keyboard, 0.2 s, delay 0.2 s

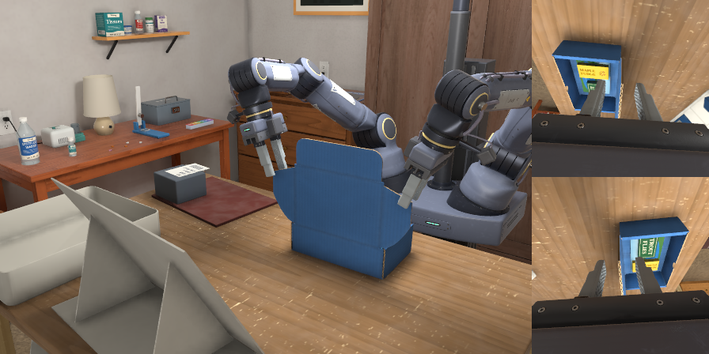R 18 368 1106, 28 94 -20, 60 -1 80, 40. L 278 367 911, -27 94 21, -60 1 -80, 40. Base. Camera 570, 0 33 94, 100 1 0

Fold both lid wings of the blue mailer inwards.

R> d1 f3 L> a1 f3
